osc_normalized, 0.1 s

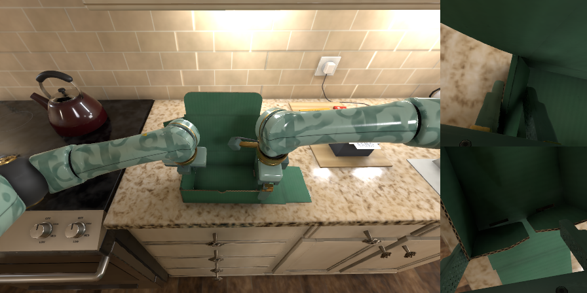R 437 -115 71, 17 0 -99, 98 -5 17, 103. L 498 97 42, 39 4 -92, -1 -100 -5, 24. Base. Head 0 46. Camera 127 0 512, 70 0 -72, 0 -100 0

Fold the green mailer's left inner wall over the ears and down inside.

[0.000, 0.000, 0.000, 0.000, 0.000, 0.000, -0.86, -0.001, 0.007, 0.000, -0.019, -0.008, -0.002, 0.72, 0.000, 0.000, 0.000, 0.000, 0.000]
